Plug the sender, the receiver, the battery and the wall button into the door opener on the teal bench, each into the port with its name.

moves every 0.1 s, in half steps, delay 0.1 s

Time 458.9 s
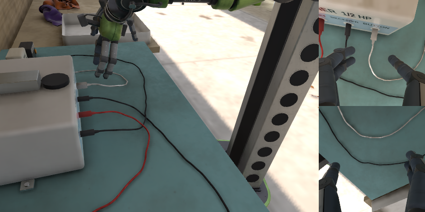C535 R465568453497600498402498519126t500425646i512574647m488574647e527492492 L465573402464592485462500593065t500542646i512460646m488459647e577512406

L567476522484506543500
L569478523484508543500
L568480521485508542500
L562484520486506538500
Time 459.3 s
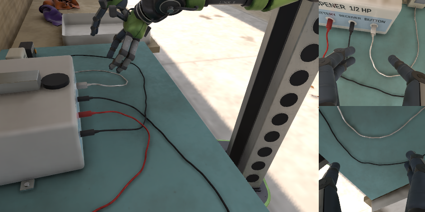C535 R465568453497600498402498519126t500425646i512574647m488574647e527492492 L474570405445581480466500594065t500542646i512460646m488459647e593510407

L553488515489506533500
L539490512491504525500
L528494508495502518500
L516496504
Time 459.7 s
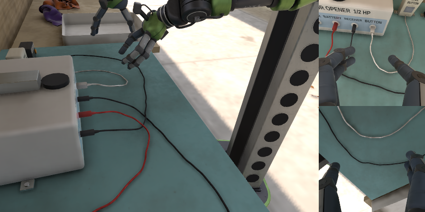C535 R465567453497600498402498519126t500425646i512574647m488574647e526492492 L482567408431568477469500595065t500542646i512460646m488459647e609506407

L510498503
L504498502499500502500
hold
hold
